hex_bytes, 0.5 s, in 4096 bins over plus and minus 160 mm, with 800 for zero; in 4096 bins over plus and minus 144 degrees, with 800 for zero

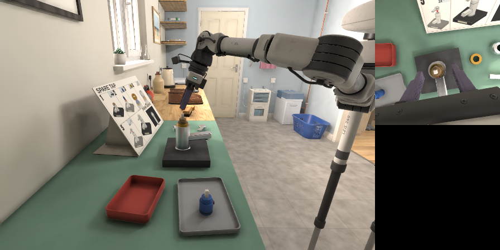R -15 177 724, -38 93 0, -1 0 100, 59. Camera 383, 0 34 94, 100 -1 0

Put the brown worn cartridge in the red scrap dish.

7D07AE8777FB80780A759
